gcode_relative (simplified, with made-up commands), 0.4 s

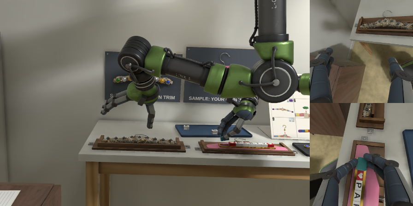R 354 -57 61, 30 52 -80, 88 -46 3, 15, tips 0 -16 145, 12 13 145, -12 19 147. L 415 339 169, 65 -2 -76, -45 -82 -36, 126, tips 0 75 145, 12 -74 147, -12 -74 147. Base. Camera -402 922 422, 75 -63 -20, -64 -77 4

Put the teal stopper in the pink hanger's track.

T1 G91 G1 X-1.2 Y-1.1 Z-10.6 A0.0 B0.0 C0.0 S0.5
T1 M100 (middle) 0.0 -1.2 -0.8
